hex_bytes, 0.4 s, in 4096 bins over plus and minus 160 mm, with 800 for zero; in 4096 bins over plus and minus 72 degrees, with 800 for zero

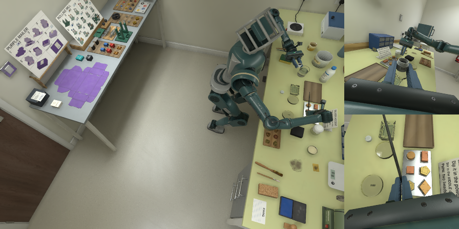R 843 1304 668, 11 81 58, 99 -9 -6, 4. L 827 1209 1004, 11 6 -99, -99 0 -11, 24. Base. Camera 2184, -7 88 47, 100 8 0

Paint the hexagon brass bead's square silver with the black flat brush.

8C77468B9896716683FFF800800800800800800FFB800800800
